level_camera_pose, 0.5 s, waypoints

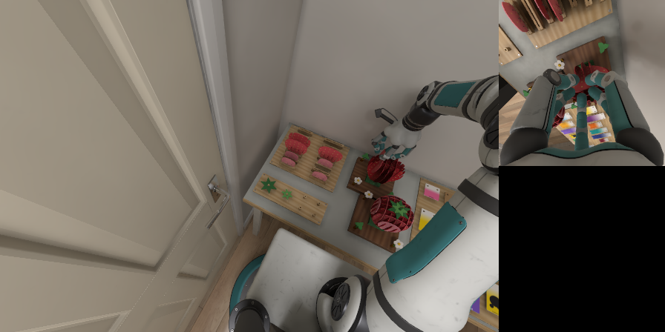R 489 638 427, 0 100 1, 97 0 -26, 24, tips 0 -21 146, 20 -5 147, 12 16 147, -11 16 146, -20 -5 147. Base. Camera 831, 0 87 50, 100 0 0
R622660357500600501597500474024t500500500i500500500m500500500r500500500l500500500 B500500500

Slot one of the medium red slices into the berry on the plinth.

R622666357499600501598501483023i499499499l501499500
